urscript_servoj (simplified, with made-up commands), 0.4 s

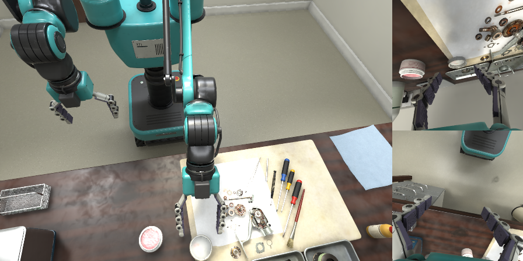R joints 1 30 123 0 90 -1, 587 -186 917, 0 0 -100, 0 100 0, 116. L joints -7 66 115 0 45 0, 926 71 866, 69 -8 -72, 12 99 0, 82. Torso joints 101. Camera 960 29 1436, -48 13 -87, 18 98 4
right: servoj([0.0136, 0.5317, 2.1460, -0.0003, 1.5688, -0.0133])
right: rq_move(0)
left: servoj([-0.1180, 1.1597, 2.0027, 0.0036, 0.7938, -0.0012])
left: rq_move(75)
set_torso([0.101])

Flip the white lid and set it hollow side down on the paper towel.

left: servoj([-0.1168, 1.2642, 1.9553, 0.0056, 0.7942, -0.0030])
